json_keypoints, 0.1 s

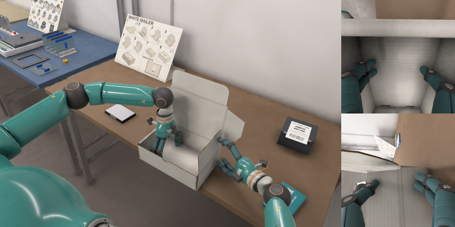R 556 -303 940, 53 83 -17, -3 -19 -98, 77, tips 0 -50 145, 12 44 146, -12 44 146. L 531 -105 870, -3 -11 -99, 99 -15 -2, 94, tips 0 56 146, 12 -55 146, -12 -54 146. Base. Camera -74 -439 1577, 70 38 -60, 48 -87 1
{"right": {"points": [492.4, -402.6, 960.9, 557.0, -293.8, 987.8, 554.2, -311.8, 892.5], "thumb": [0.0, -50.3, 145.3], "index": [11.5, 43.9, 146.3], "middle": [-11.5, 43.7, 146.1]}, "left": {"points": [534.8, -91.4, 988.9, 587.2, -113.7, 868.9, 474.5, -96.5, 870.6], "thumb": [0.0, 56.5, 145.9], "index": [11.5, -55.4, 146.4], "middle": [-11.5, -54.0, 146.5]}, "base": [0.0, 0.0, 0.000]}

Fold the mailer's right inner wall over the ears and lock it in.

{"right": {"points": [497.4, -391.3, 978.8, 560.9, -278.1, 987.9, 554.6, -311.6, 893.3], "thumb": [0.0, -50.9, 145.3], "index": [11.5, 46.0, 146.3], "middle": [-11.5, 46.0, 146.1]}, "left": {"points": [534.8, -91.1, 980.2, 577.6, -112.3, 859.5, 479.8, -96.4, 862.7], "thumb": [0.0, 47.6, 147.0], "index": [11.5, -53.1, 147.2], "middle": [-11.5, -54.6, 147.2]}}
